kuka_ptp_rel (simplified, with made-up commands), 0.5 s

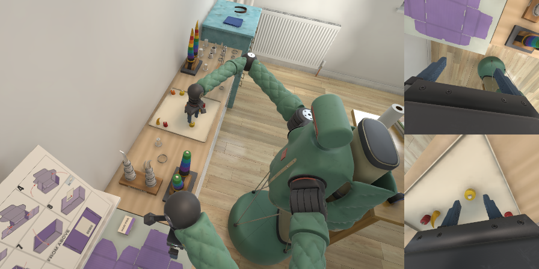R joints 96 53 -90 117 -85 92 -89, 680 -217 79, 0 0 -100, 45 89 0, 52. L joints 142 79 -109 113 113 -116 38, 544 524 349, 0 0 -100, 0 -100 0, 110. Torso joints 458. Base. Camera 502 732 1102, 7 -63 -77, -97 -23 10

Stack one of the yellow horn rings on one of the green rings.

R: PTP_REL {A1 -1.00, A2 0.60, A3 -0.38, A4 0.19, A5 -1.09, A6 -0.74, A7 -0.46}
